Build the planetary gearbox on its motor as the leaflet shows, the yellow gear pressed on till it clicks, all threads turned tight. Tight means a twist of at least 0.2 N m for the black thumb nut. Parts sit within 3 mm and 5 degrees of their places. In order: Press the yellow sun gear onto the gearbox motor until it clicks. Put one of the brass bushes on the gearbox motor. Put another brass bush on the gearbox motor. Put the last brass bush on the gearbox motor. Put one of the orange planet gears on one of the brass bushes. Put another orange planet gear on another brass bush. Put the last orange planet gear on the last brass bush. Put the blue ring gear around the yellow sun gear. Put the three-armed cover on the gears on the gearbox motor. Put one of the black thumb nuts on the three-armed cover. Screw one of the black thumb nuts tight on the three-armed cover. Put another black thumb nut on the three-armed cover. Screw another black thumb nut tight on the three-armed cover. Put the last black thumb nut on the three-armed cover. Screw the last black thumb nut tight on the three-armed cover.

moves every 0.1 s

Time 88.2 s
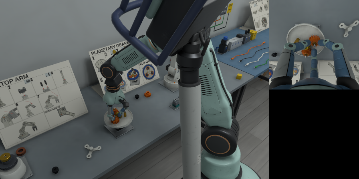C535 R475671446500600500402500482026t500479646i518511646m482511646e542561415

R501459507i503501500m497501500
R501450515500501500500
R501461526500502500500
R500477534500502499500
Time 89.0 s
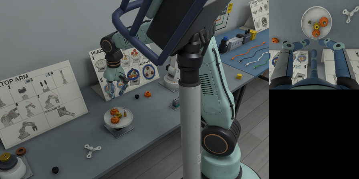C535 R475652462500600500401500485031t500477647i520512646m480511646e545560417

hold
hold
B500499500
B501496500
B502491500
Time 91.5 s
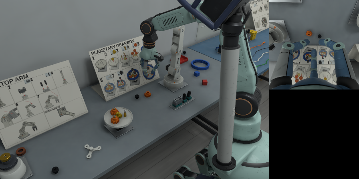C535 R516652511500600500401500485031t500477647i520512646m480511646e586560465

B501494500
hold
hold
R500507509500501500500
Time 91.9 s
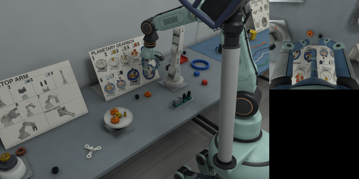C535 R516652511500600500401500485031t500477647i520512646m480511646e587560466

R501516517500502500500
R500532520500502500500
R500545518500502500500
R500547512500502500500m500500501
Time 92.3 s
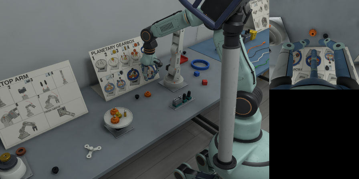C535 R517668519500600499401500488031t500477647i520511646m480511646e581565472

R500544506501502500500
R501535502
R501526501500501500500
R500519500
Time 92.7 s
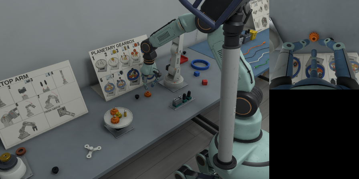C535 R517682520500600499400500490031t500477647i520511646m479511647e575569477

R499514500
R500509500
R500505500
R500503500
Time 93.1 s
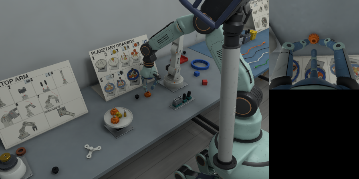C535 R517685520500600500400500490031t500477647i520511646m479511647e574571478

hold
hold
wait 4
R500508500
R500516501
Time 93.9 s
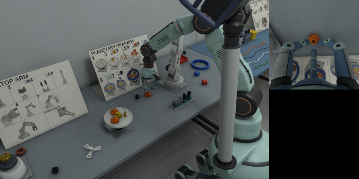C535 R517687520500600500401500490031t500477647i520511646m479511647e573572479

R500517501
R500512501
R500507500501500501500
R500504500
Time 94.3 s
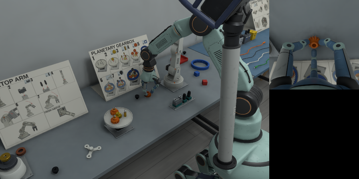C535 R517693521500600500401500490031t500477647i520511646m479511647e571574480

R500501500500500500500
hold
hold
Rt500505500i496498501m505497500
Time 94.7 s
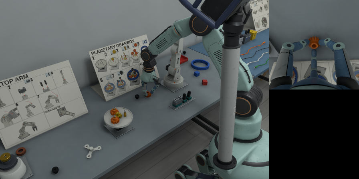C535 R517693521500600500401500490031t500477647i520511646m480511647e571574481

hold
Rt500505500i496498500m505497500
Rt500501500m503499499
Rt500505498i493496496m508496496
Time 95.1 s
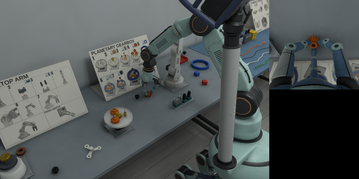C535 R517693521500600500401500490024t500480647i518510647m482510648e571574480

Rt500505497i492495495
Rt500507497i492495496m508495496
Ri493496497m507496497
Rt500507497i492496497m509495496
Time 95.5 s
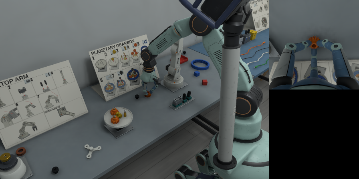C535 R517693521500600500401500490017t500483646i515508645m486508646e571574481

Rt500507497i491495496
Rt500508497i490495496m510494495
R500494500i490494495
R500483500
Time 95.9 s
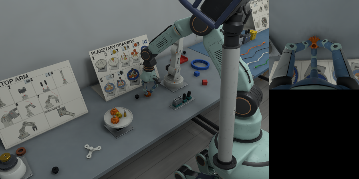C535 R517691521500600500401500490017t500483646i514508646m486508646e571573480

R500468498501500502500t500508496m511494494
R500454496503499504500t500509496i489494494
R499446492507499509500
R496445486512499515500m511493494
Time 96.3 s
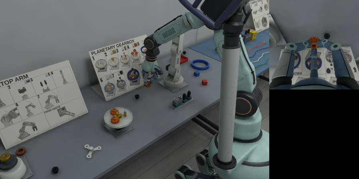C535 R516671519489599508401490489016t500483646i514508646m487508646e581564472

R493449477514499520500i488493494
R490453469514499522500
R486460462512499523500
R482470457509498524500
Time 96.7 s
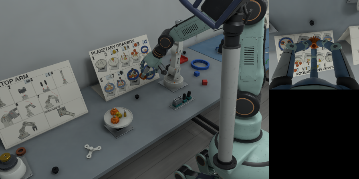C535 R510651505458587527410461482016t500483646i514508646m486507646e603554456

R479480452502497516500
R476488449494497503500
R474497450488497490500
R472503449485497482500
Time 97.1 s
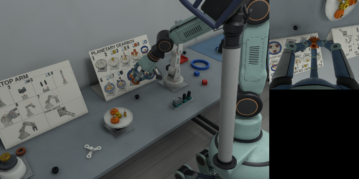C535 R499647483457589517410460483016t500483646i514508646m486507646e606553455

R472509448486497477500
R472516449488498475500
R475521454491498476500
R480524463494498481500
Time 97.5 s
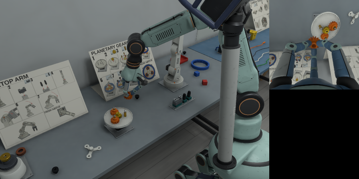C535 R489654462489599503402490484016t500483646i514508646m486507646e581560457

R485524472496499487500
R490523481497499492500
R495520489
R498515496
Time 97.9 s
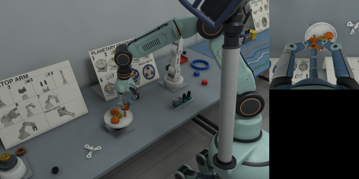C535 R486663455500600500401500484016t500483646i514508646m486507646e567567455

R500511499500500500500
R500507500
R500505500
hold
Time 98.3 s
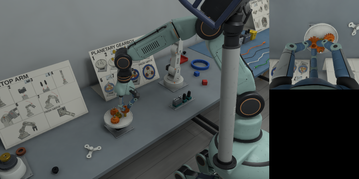C535 R486666455500600500401500484016t500483646i514508646m486507646e566568455

hold
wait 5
R500502500
R499504501500499500500
R499505501500498500500
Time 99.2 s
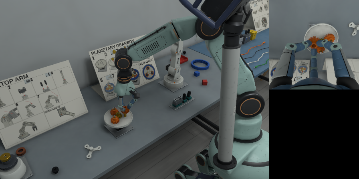C535 R486667455500600500401500483016t500483646i514508646m486507646e566568455

R499505501500498500500
R499506501
R500506500
R500506500
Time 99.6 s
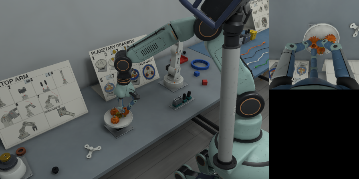C535 R486670455500600500402500481016t500483646i514508646m486507646e565569455

R500506500
R500506500
R500505500
R500505500
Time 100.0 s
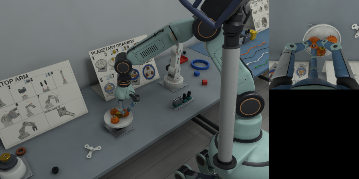C535 R486672455500600500402500481016t500483646i514508646m486507646e564569455

R500506500
R500506500i489493494m512494494
R500505500
R500505500
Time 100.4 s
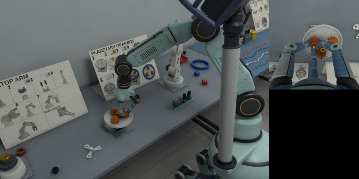C535 R486675455500600500402500481016t500483646i514508646m487508646e563570455

R500504500
R500502500
R500500500
hold
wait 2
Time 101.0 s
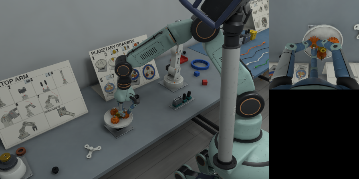C535 R486675455500600500402500481016t500483646i514508646m487508646e563570455

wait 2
Rt500505498i494496497m507496497
R500499500t500501500i499500500m501500500
R500498500t500498500i502501500m498501500
R500495500t500496500i503502500m497502500
R500486500t500491500i508504500m491505500
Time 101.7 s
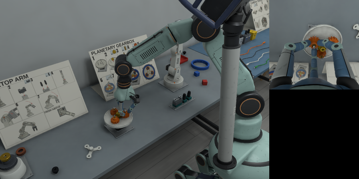C535 R486673455500600500402500481022t500480646i517509646m484509646e563570455

R502476502500500501500t500478500i519511500m481511500
R513467510501500506500t500470500i527516500m472516500
R526463520502501513500t500464500i532519500m467519500
R539470529504502520500t500462500i534520500m466520500
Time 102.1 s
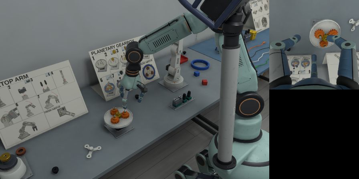C535 R493659461485599502403486482093t500444647i546527647m454527647e577562456

R546483534507502524500t500468500i526515501m474515501
R549492536510502525500t500479499i519511499m481511499
R551496535512503524500t500492499
R552499532511503516500
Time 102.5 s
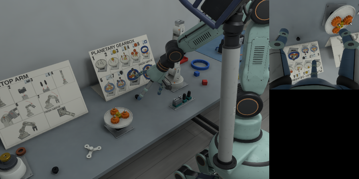C535 R513655477452586517413455481142t500418647i570540647m430541647e612553454

R551500531509503507500
R552500531508504499500
R553499530506504494500
R552499529503504490500
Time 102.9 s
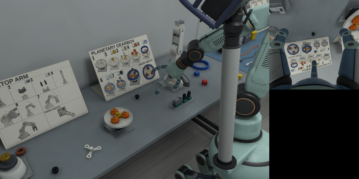C535 R536655490454584527412458480142t500418646i571541647m429541647e629553443

R554499529502504487500
R553499527501504486500
R553500527500504486500
R555500528497504486500
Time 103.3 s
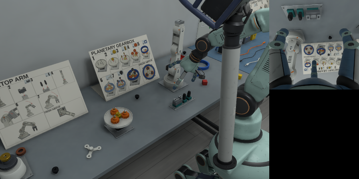C535 R560655501471591530404475485142t500418646i571541647m429541647e631554430

R554499529494503485500
R552499532488503483500
R550500534482502482500
R550500538481502485500
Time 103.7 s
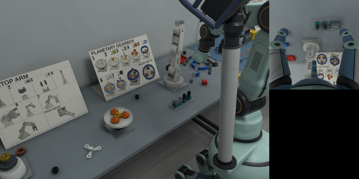C535 R583655515493599511401494490142t500418646i571541647m429541646e615552431

R548500540484502490500
R544500543491502494500
R539501547
R532501551500501499500
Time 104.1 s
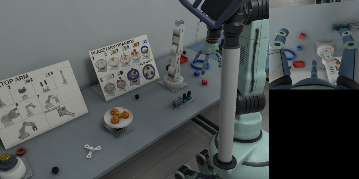C535 R602655533499600500400499493142t500418646i571541647m429541646e605553452

R526501555500502499500
R520502558500502499500
R515502559
R512502560500501499500
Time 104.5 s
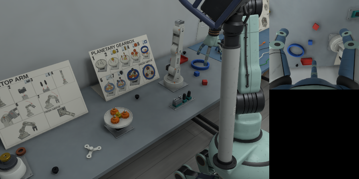C535 R610655558500600499400500495142t500418646i571541647m429541646e605559474

R509502561500502500500
R508503562501502500500
R507504561
R506508562501501500500
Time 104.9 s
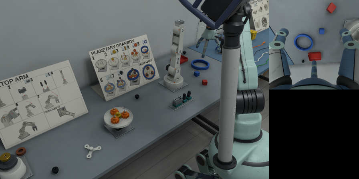C535 R614656584500600500400500498142t500418646i571541647m429541646e608571497

R505514560500502500500
R505525554
R505535547501501500500
R503541534501502500500
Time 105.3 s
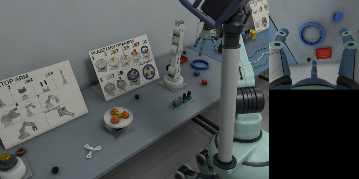C535 R617667606500600499400500500142t500418646i571541647m429541646e612593518

R501542521
R500537510
R499529505
R499522502
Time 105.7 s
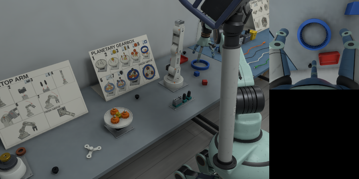C535 R617682610500600499400500501142t500418646i571541647m429541646e612604524

R499515500
R500509500
R500506500
R500504500
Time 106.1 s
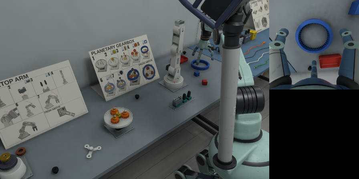C535 R617686610500600500400500501142t500418646i571541647m429541646e612605525

hold
hold
R500500500
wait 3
R501513500500501500500
R501524500
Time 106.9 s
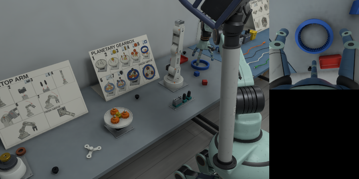C535 R617688610500600500400500502142t500418646i571541647m429541646e612606525

R501522500
R500514500
R500508500
R500504500
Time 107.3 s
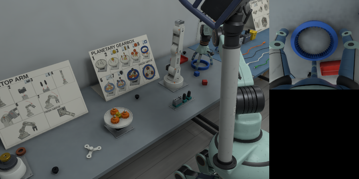C535 R617695610500600500400500502142t500418646i571541647m429541646e612608526

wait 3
Rt500506500i495497500m504497500
hold
Rt500505500m504497500
Rt500503500i496498500m504498500
Rt500503500i496498500m504498500
Ri496498500m504498500
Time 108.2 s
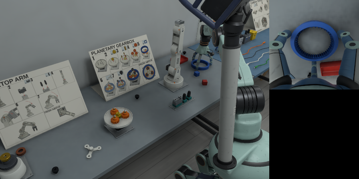C535 R617695610500600500400500502130t500427647i563536647m437536647e612608526

Rt500503500i499499500m504498500
Rt500503500i501500500m501500500
Rt500503500m499500500
Rt500501501i494497501m504497501
Rt500505502i488493502m512493502
Rt500510502i482490502m518490502
Rt500512502i484491502
Ri484492502
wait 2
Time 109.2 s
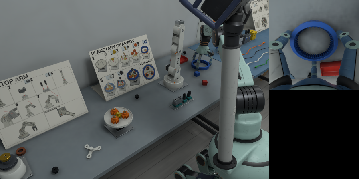C535 R617695610500600500400500502125t500429647i561535647m439534647e612608526

R500488500
R500474500
R500457498503500501500
R499444495504501501500
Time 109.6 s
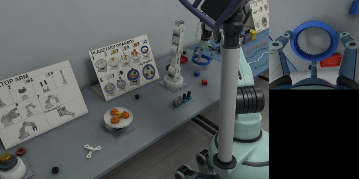C535 R617682610500600503400500502125t500429647i561535647m439535647e612603524

R496440489503501500500
R493443482502501500500
R491448470501501500500
R490458459500501500500
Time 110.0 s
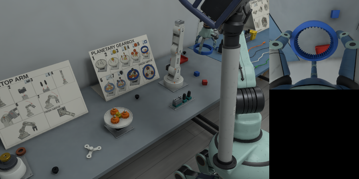C535 R614658600500600506400499504125t500429647i561535647m439535647e610585512

R488471449500501500500
R488483443499502500500
R488492440
R488498440499501500500
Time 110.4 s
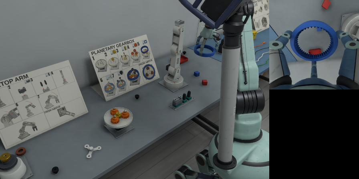C535 R609651575500600507400499506125t500429647i561535647m439535647e606566490

R487500440499501500500
R485500439499501501500
R483500439498501501500
R480501442498501500500
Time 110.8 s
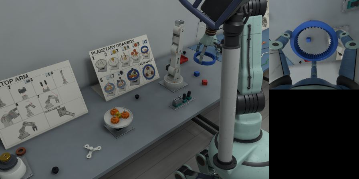C535 R602651549499600506400499508125t500429647i561535647m439535647e604556467

R476501444499501500500
R472500445499501501500
R466500449501502503500t500510501i483492502m516490502
R461500453505502505500
